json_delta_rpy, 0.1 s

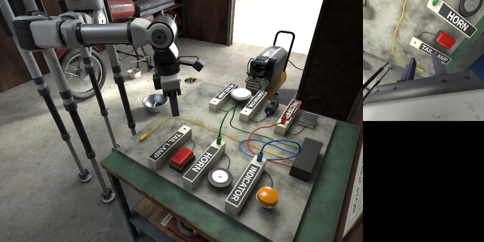R 775 -137 164, 5 4 -100, 68 -74 0, 40. Base. Camera 1157 -576 558, -50 61 -61, 80 60 -6

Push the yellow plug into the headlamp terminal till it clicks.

{"arm": {"position": {"x": -13.0, "y": -4.7, "z": -2.3}, "rotation": {"roll": -3.5, "pitch": 3.1, "yaw": 4.7}}}
